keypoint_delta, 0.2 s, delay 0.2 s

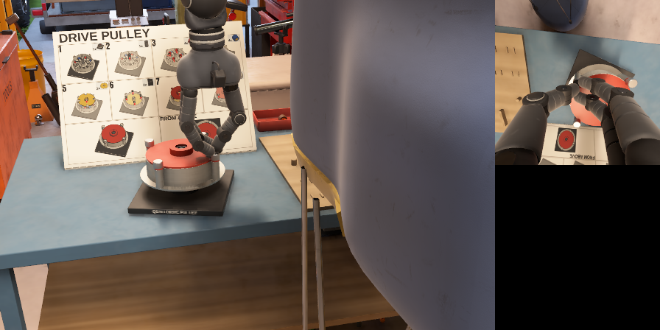R -72 415 1004, 1 100 0, -97 1 -24, 0, tips 0 -8 175, 15 11 178, -15 4 176. Camera 534, -1 42 91, 100 2 0

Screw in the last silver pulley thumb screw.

R508503498497500485501499515t500511495i500490496m500496498
